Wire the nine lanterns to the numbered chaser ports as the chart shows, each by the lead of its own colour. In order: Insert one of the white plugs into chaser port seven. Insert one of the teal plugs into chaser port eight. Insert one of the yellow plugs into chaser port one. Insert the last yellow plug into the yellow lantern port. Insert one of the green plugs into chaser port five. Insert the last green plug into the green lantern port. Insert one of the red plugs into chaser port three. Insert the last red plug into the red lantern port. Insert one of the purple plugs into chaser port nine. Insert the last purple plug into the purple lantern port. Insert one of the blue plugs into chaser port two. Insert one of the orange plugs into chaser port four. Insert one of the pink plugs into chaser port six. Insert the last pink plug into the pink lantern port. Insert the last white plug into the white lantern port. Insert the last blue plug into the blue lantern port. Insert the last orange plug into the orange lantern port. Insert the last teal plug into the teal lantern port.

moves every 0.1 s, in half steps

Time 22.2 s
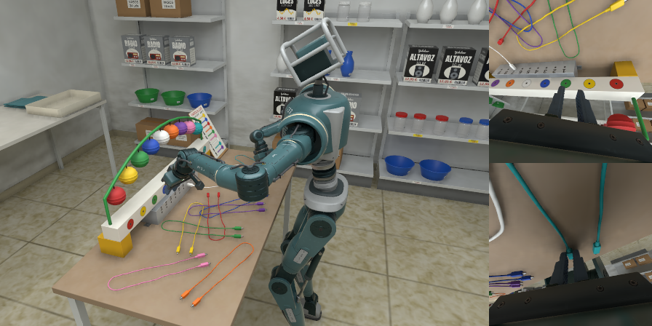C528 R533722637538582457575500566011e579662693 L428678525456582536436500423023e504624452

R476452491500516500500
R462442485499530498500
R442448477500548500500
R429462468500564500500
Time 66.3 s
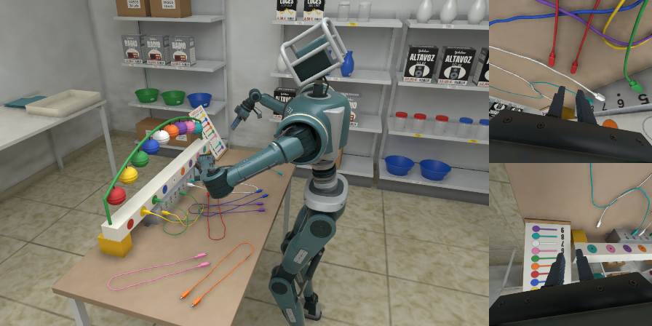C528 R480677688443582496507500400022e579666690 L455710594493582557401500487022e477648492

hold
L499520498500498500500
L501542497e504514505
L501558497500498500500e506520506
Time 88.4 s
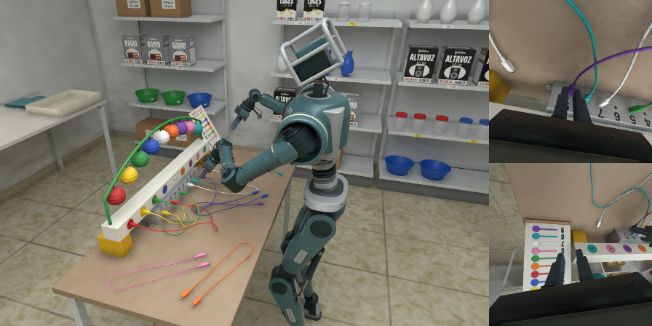C528 R480677688443582496507500400022e579666690 L445715620445582517470500405011e488670536

L489502504
L485504505
L485504505
L485502505
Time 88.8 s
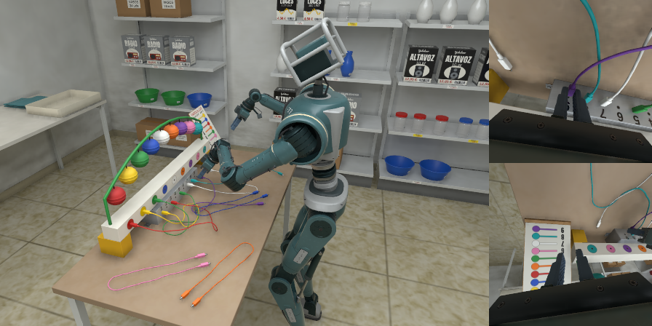C528 R480677688443582496507500400022e579666690 L442716620445582517470500405011e488670538

L485500505
L485500505
L483500506
L479500507
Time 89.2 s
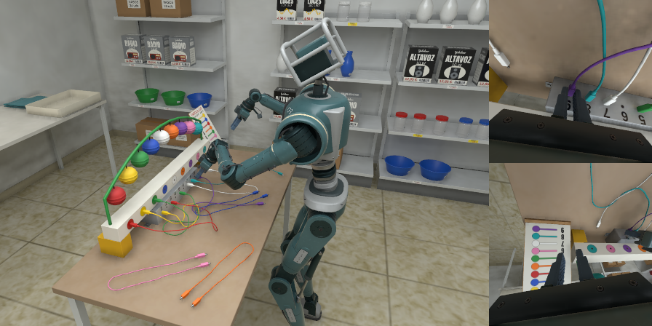C528 R480677688443582496507500400022e579666690 L439716621446582517470500405011e488668540

L477500505
L477500505
L482500504
L488500502
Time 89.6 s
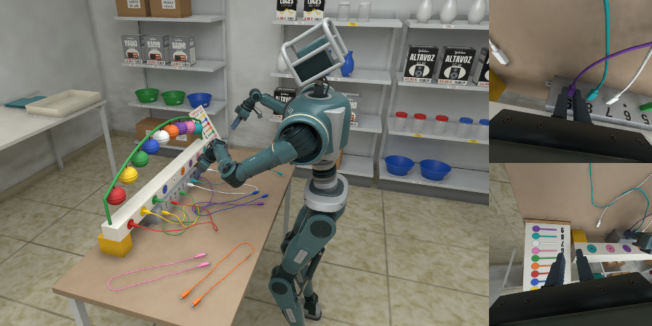C528 R480676688443582496507500400022e579666690 L438716622447583517470500405011e488668541

L497500499
L499500498
hold
L500500500
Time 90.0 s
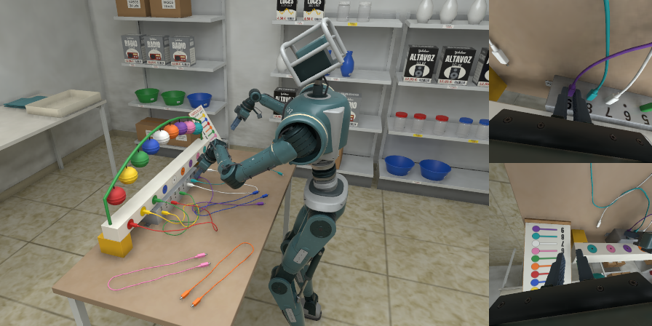C528 R480677688443582496507500400022e579666690 L438716622446582518469500405011e488668540

hold
L500500500500500500514
L500500500500500500511
hold
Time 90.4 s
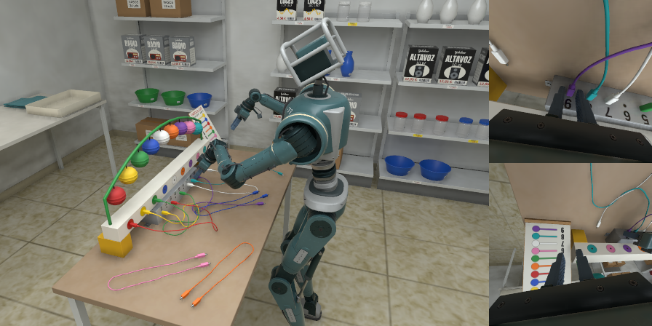C528 R480677688443582496507500400022e579666690 L438716622446582517470500405022e488668540

hold
hold
L508490498
L517478494e492496488
L534462487500504500500e488496475
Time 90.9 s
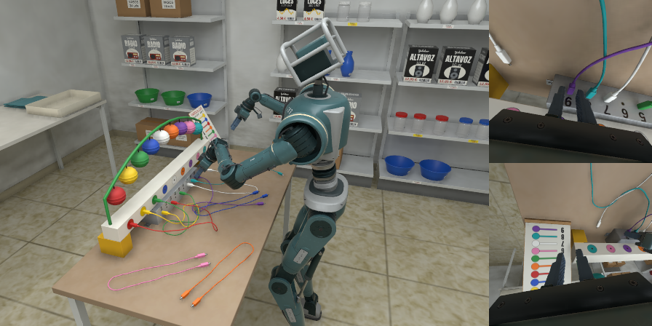C528 R480677688443582496507500400022e579666690 L440714621446582518470500405022e487668539

L548448480500512500500
L563448473500530500500
L567460468498548501500
L567478461498564501500
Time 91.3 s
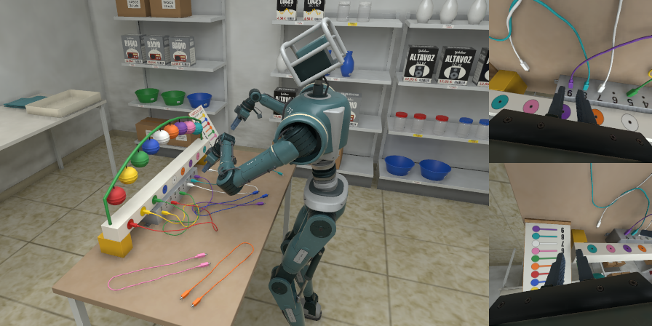C528 R480677688443582496507500400022e579666690 L452704616450582528451500413022e484668527

L565494460498574501500e488490397
L565504460500578500500e490480398
L563508461499580498500
L561510461499580498500
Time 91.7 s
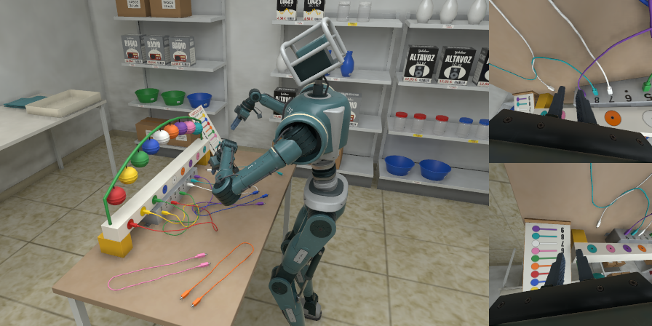C528 R480677688443582496507500400022e579665690 L464703609468582548417500445022e482665506

L559510462500582500500
L558510465500582500500
L557508463500582500500
L557508461499580498500
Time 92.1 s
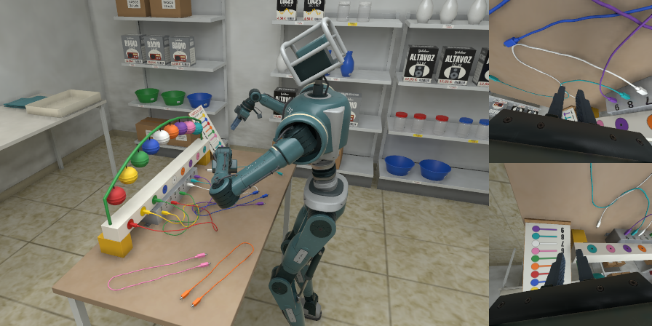C528 R480677688443582496507500400022e579665690 L478705600503582557400499507022e481659494

L557508461499580498500
L557508461500580500500
L558508458500580500500
L561510455500580500500
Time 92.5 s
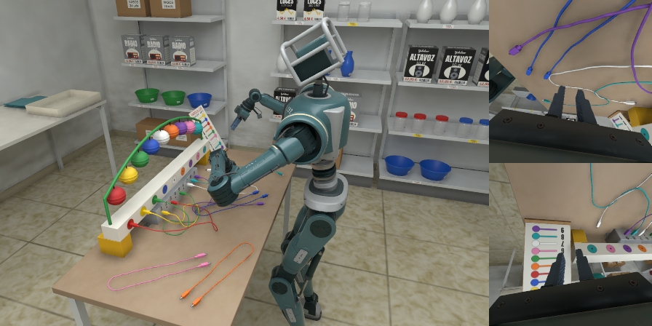C528 R480677688443582496507500400022e579665690 L488707592531582548416500554022e480656492

L561510453500580500500
L562510451500576500500
L566510449500574500500
L562510453497562499500e492498515
